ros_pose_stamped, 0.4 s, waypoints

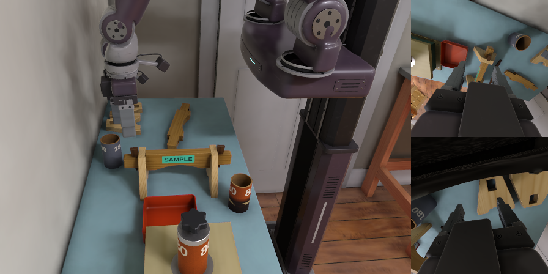R 534 -99 74, 1 0 -100, -1 -100 0, 77. L 469 213 229, 0 0 -100, 12 -99 0, 64. Base. Camera 381 890 644, -11 -82 -56, -99 11 4
right_pose: {position: {x: 0.5338, y: -0.0988, z: 0.0742}, orientation: {x: -1.000, y: 0.003, z: -0.003, w: 0.002}}
right_gripper: {position: 0.0770}
left_pose: {position: {x: 0.4685, y: 0.2130, z: 0.2288}, orientation: {x: 0.998, y: 0.063, z: -0.002, w: 0.000}}
left_gripper: {position: 0.0640}
base: {forward: 0.0000, left: 0.0000, turn_left: 0.000}

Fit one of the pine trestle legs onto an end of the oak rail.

right_pose: {position: {x: 0.4870, y: -0.2437, z: 0.0842}, orientation: {x: -0.999, y: -0.040, z: -0.001, w: 0.000}}
left_pose: {position: {x: 0.4190, y: 0.0773, z: 0.1681}, orientation: {x: 0.955, y: 0.296, z: 0.000, w: 0.002}}
base: {forward: -0.0002, left: 0.0000, turn_left: 0.000}
